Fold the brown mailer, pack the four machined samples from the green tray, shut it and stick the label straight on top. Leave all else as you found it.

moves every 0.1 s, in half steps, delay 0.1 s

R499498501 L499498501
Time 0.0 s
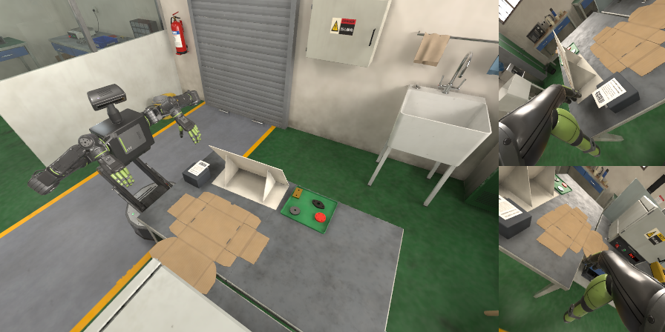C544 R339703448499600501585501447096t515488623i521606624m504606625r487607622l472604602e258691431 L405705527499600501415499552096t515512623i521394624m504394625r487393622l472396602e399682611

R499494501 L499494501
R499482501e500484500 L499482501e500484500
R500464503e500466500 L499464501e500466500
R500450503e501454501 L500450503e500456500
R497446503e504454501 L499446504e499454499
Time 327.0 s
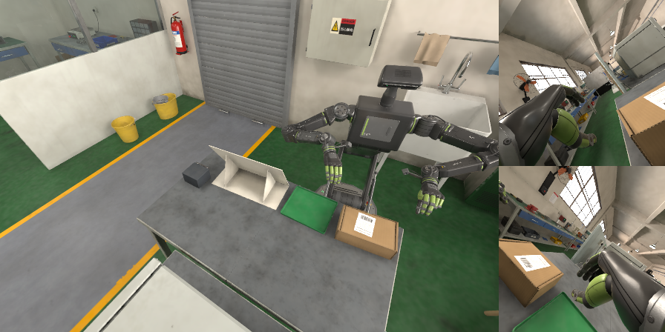C544 R596711441497582443496442418026t515526625i521567626m504567625r488568621l473570609e557714547 L680716398464564432529577557067t515494625i523412625m506412625r490460566l479461559e778679449

done
